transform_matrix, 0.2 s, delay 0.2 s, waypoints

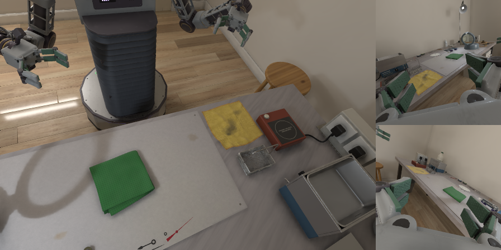R 459 -288 138, 71 69 -11, 70 -71 9, 112. L 469 359 194, 76 -65 -7, -63 -76 15, 112. Camera 1093 -167 691, -46 33 -82, 38 91 15
right matrix: 0.020 0.703 0.711 0.459 0.140 -0.706 0.694 -0.288 0.990 0.085 -0.113 0.138; gripper: 0.112
left matrix: 0.148 -0.633 0.760 0.469 0.066 -0.760 -0.646 0.359 0.987 0.146 -0.071 0.194; gripper: 0.112

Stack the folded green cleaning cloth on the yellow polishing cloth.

right matrix: 0.020 0.703 0.711 0.459 0.139 -0.706 0.694 -0.288 0.990 0.085 -0.112 0.102
left matrix: 0.147 -0.633 0.760 0.469 0.066 -0.760 -0.647 0.359 0.987 0.145 -0.070 0.158
